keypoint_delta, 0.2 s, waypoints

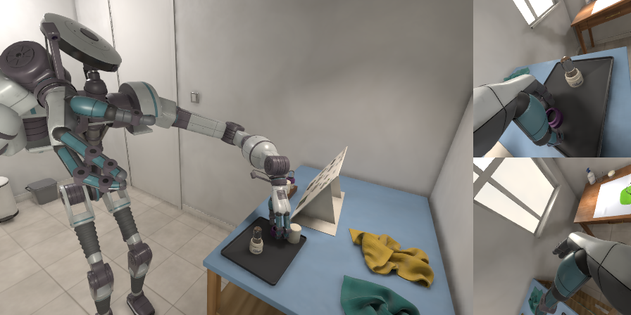R -175 144 399, 94 34 9, -7 43 -90, 119, tips 21 -14 152, 30 130 154, 6 130 155. L 190 608 788, 0 100 0, -21 0 98, 64, tips 21 -15 154, 30 -99 155, 6 -101 154. Camera 640, 2 37 93, 100 -5 0

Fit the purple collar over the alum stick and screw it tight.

R500499500500500501499501501 L500506500499500504501500496t500500500i500500500m500501500
